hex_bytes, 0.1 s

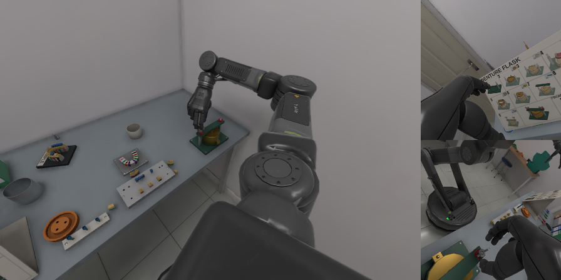R 2 414 497, 0 100 0, -33 0 -94, 35, tips 15 22 124, 23 72 125, 7 71 125, -10 40 66, -22 39 60. L -491 253 -216, -30 94 17, 81 34 -47, 96, tips 15 12 123, 21 -106 124, 4 -106 125, -13 -107 122, -28 -104 102. Base. Head -60 43. Camera 1318, 6 72 70, 100 -9 0

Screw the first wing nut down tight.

7FD7FF8077FE8006BEA33800800800800800800800800800800800800800800800800800800800800800000800800800800800800800800800800800800800800800800800800800800
